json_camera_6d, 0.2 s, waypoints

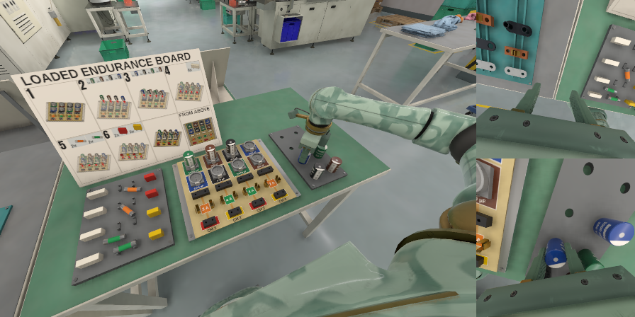R 235 -11 618, 1 65 76, 54 -64 54, 34. L -534 161 297, 0 65 76, 92 -30 26, 58. Base. Head -23 50. Camera 495, 0 -65 -76
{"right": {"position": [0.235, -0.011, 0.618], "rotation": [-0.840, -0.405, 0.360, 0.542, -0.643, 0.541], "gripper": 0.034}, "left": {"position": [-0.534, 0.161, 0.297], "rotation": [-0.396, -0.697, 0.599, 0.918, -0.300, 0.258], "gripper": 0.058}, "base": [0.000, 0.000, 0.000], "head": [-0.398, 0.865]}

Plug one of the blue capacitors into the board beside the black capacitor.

{"right": {"position": [0.235, -0.011, 0.618], "rotation": [-0.840, -0.407, 0.359, 0.542, -0.644, 0.540], "gripper": 0.024}, "left": {"position": [-0.535, 0.161, 0.297], "rotation": [-0.396, -0.696, 0.599, 0.918, -0.300, 0.258], "gripper": 0.058}, "base": [0.000, 0.000, 0.000], "head": [-0.397, 0.865]}
